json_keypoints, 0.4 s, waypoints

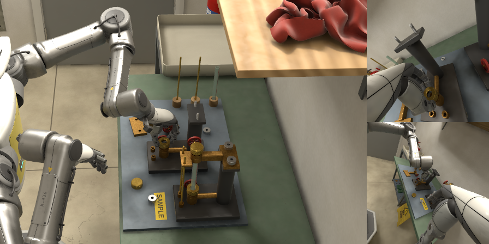R 313 -261 297, 0 0 -100, 79 61 0, 104, tips 9 -10 133, 25 112 135, 7 113 135, -11 113 131. L 584 48 100, 0 0 -100, -92 -40 0, 30, tips 15 -26 134, 26 -73 136, 6 -73 135, -11 -43 68. Base. Camera 385 -1308 1472, 14 72 -68, 99 -14 5
{"right": {"points": [312.7, -260.8, 417.5, 263.5, -298.3, 297.5, 361.7, -223.1, 297.4], "thumb": [8.8, -10.0, 133.1], "index": [24.9, 112.3, 134.9], "middle": [6.5, 112.7, 135.3], "ring": [-11.4, 113.1, 131.3]}, "left": {"points": [583.9, 48.1, 220.2, 560.7, 38.3, 100.2, 606.8, 58.6, 100.2], "thumb": [14.6, -26.2, 134.1], "index": [25.9, -72.8, 135.6], "middle": [6.2, -72.8, 135.0], "ring": [-11.0, -43.5, 68.2]}, "base": [0.0, 0.0, 0.000]}

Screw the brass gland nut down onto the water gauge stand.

{"right": {"points": [312.8, -259.9, 417.6, 263.5, -297.6, 297.7, 361.8, -222.4, 297.5], "thumb": [8.8, -9.9, 133.1], "index": [24.9, 112.2, 134.9]}, "left": {"points": [583.4, 49.2, 220.3, 566.3, 54.5, 100.3, 600.2, 43.2, 100.3], "thumb": [14.6, -37.1, 132.0], "index": [25.0, -64.8, 133.6], "middle": [6.4, -68.8, 133.9], "ring": [-11.0, -44.5, 63.1]}, "base": [0.0, 0.1, 0.000]}
